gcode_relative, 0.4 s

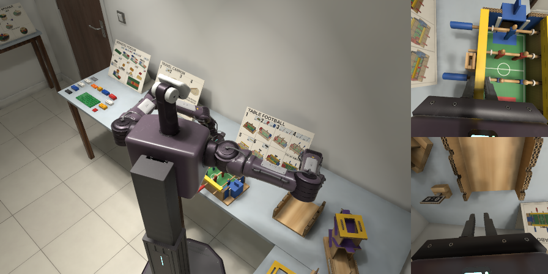R 381 -603 152, 27 -33 -90, 40 89 -21, 20. L 485 -64 91, -19 -38 -90, -90 44 0, 20. Base. Camera -765 -461 1446, 69 26 -68, 34 -94 -2

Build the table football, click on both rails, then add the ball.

T2 G91 G1 X-0.4 Y0.1 Z-0.5 A0.0 B0.0 C0.0 S33.0
